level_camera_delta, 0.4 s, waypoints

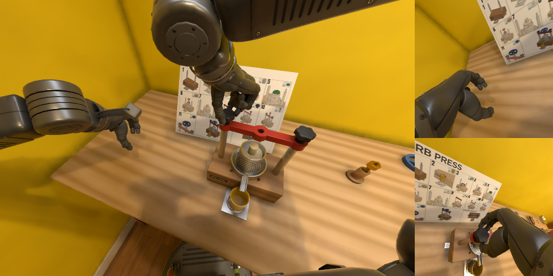R 49 228 276, 0 100 0, 76 0 65, 31, tips 4 23 123, 26 67 125, 5 70 125, -10 43 56, -22 41 51. L -232 345 296, 0 100 0, 8 0 -100, 52, tips 15 -13 125, 24 -80 126, 7 -80 125, -10 -40 66, -22 -40 60. Base. Head -5 45. Camera 488, 1 76 65, 100 -1 0

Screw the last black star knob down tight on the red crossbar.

R500499499499500500517t509493501i499510500m501508500r500498504l500498505 L500500500t500500500i500500500r500500500l500500499 B500500500 E499500
